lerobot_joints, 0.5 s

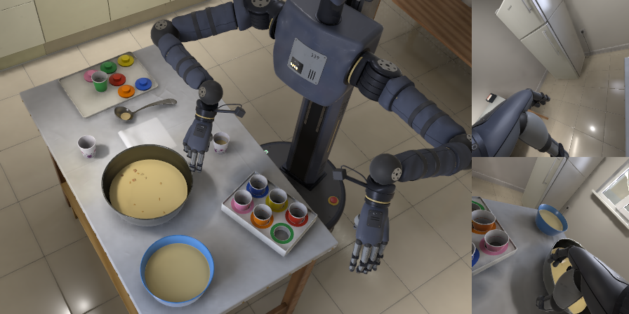R joints 69 42 -79 119 45 -72 56, 504 -81 144, 0 0 -100, 92 39 0, 68, tips 15 5 124, 24 88 126, 6 88 126, -10 41 66, -22 39 60. L joints 108 76 -89 100 -113 85 -126, 540 471 337, 0 0 -100, -85 -52 0, 96, tips 15 12 123, 21 -106 124, 4 -106 125, -13 -107 122, -28 -104 102. Torso joints 656. Base. Camera 1257 581 1522, -49 -34 -80, -66 75 8
{"right_j1.pos": 69.3, "right_j2.pos": 41.6, "right_j3.pos": -78.9, "right_j4.pos": 118.8, "right_j5.pos": 45.3, "right_j6.pos": -72.5, "right_j7.pos": 55.6, "right_grip.pos": 71, "right_thumb_x.pos": 14.7, "right_thumb_y.pos": 5.3, "right_thumb_z.pos": 124.4, "right_index_x.pos": 23.6, "right_index_y.pos": 88.3, "right_index_z.pos": 125.8, "right_middle_x.pos": 6.4, "right_middle_y.pos": 88.5, "right_middle_z.pos": 125.5, "right_ring_x.pos": -9.6, "right_ring_y.pos": 40.5, "right_ring_z.pos": 65.7, "right_little_x.pos": -21.7, "right_little_y.pos": 38.7, "right_little_z.pos": 59.6, "left_j1.pos": 107.7, "left_j2.pos": 75.6, "left_j3.pos": -88.8, "left_j4.pos": 100.0, "left_j5.pos": -112.7, "left_j6.pos": 85.4, "left_j7.pos": -126.4, "left_grip.pos": 100, "left_thumb_x.pos": 15.0, "left_thumb_y.pos": 12.0, "left_thumb_z.pos": 123.1, "left_index_x.pos": 21.1, "left_index_y.pos": -105.7, "left_index_z.pos": 124.2, "left_middle_x.pos": 4.0, "left_middle_y.pos": -106.2, "left_middle_z.pos": 125.3, "left_ring_x.pos": -12.6, "left_ring_y.pos": -106.9, "left_ring_z.pos": 121.5, "left_little_x.pos": -28.2, "left_little_y.pos": -104.4, "left_little_z.pos": 102.2, "t1.pos": 656.0, "forward.pos": 0.0, "left.pos": 0.0, "turn_left.pos": 0.0}

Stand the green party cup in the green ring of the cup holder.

{"right_j1.pos": 66.6, "right_j2.pos": 60.5, "right_j3.pos": -75.5, "right_j4.pos": 121.3, "right_j5.pos": 50.7, "right_j6.pos": -64.0, "right_j7.pos": 47.9, "right_grip.pos": 71, "right_thumb_x.pos": 14.7, "right_thumb_y.pos": 5.4, "right_thumb_z.pos": 124.4, "right_index_x.pos": 23.5, "right_index_y.pos": 88.5, "right_index_z.pos": 125.8, "right_middle_x.pos": 6.3, "right_middle_y.pos": 88.7, "right_middle_z.pos": 125.5, "right_ring_x.pos": -9.6, "right_ring_y.pos": 40.6, "right_ring_z.pos": 65.3, "right_little_x.pos": -21.5, "right_little_y.pos": 38.7, "right_little_z.pos": 59.6, "left_j1.pos": 107.7, "left_j2.pos": 75.6, "left_j3.pos": -88.8, "left_j4.pos": 100.0, "left_j5.pos": -112.8, "left_j6.pos": 85.4, "left_j7.pos": -126.4, "left_grip.pos": 100, "left_thumb_x.pos": 15.0, "left_thumb_y.pos": 12.0, "left_thumb_z.pos": 123.1, "left_index_x.pos": 21.1, "left_index_y.pos": -105.7, "left_index_z.pos": 124.2, "left_middle_x.pos": 4.0, "left_middle_y.pos": -106.2, "left_middle_z.pos": 125.3, "left_ring_x.pos": -12.6, "left_ring_y.pos": -106.9, "left_ring_z.pos": 121.5, "left_little_x.pos": -28.2, "left_little_y.pos": -104.4, "left_little_z.pos": 102.2, "t1.pos": 655.9, "forward.pos": 0.1, "left.pos": 0.0, "turn_left.pos": 0.0}
